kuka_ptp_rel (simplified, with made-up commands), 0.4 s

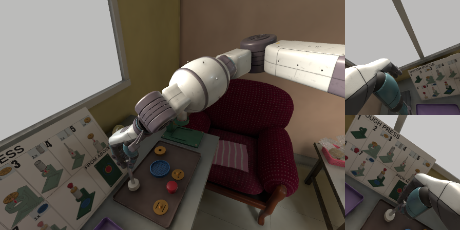R joints 109 70 -99 118 45 -68 78, 684 -360 148, 0 0 -100, 95 -31 0, 2, tips 22 47 153, 33 68 155, 9 71 154. L joints 117 20 -65 94 59 -103 64, 761 -54 503, 0 0 -100, -100 0 0, 119, tips 22 14 152, 30 -130 154, 6 -130 154. Torso joints 475. Camera 473 1 584, 12 -84 -53, -99 -14 -1

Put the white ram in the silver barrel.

R: PTP_REL {A1 4.57, A2 6.38, A3 2.41, A4 2.08, A5 6.57, A6 -1.40, A7 -7.53}
R: GRIP(0.0)
R: SET_thumb({thumb_x 0.5, thumb_y 1.1, thumb_z -0.3})
R: SET_middle({middle_x 0.3, middle_y -1.3, middle_z 0.0})
L: PTP_REL {A1 0.01, A2 -0.12, A3 -0.06, A4 -0.07, A5 -0.03, A6 -0.02, A7 0.03}
